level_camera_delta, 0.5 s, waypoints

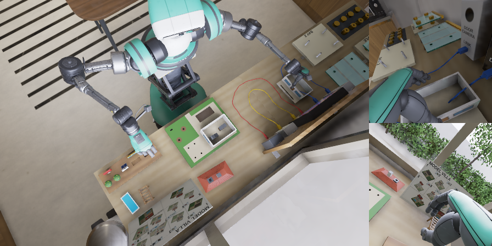R -154 988 140, 10 98 -16, 56 -19 -81, 32, tips 15 23 124, 23 70 125, 7 71 125, -10 40 66, -22 39 59. L 715 1190 578, 20 94 -28, -82 0 -58, 96, tips 15 11 123, 21 -104 125, 4 -104 125, -12 -105 122, -28 -103 103. Base. Camera 1261, 1 97 26, 100 -1 0

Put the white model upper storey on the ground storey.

R499500500500500500501t500500500i500500500m500500500r500500500l500500500 L502518498501499500500t500497501i500502501m500501500r500501500l500499499 B500500500
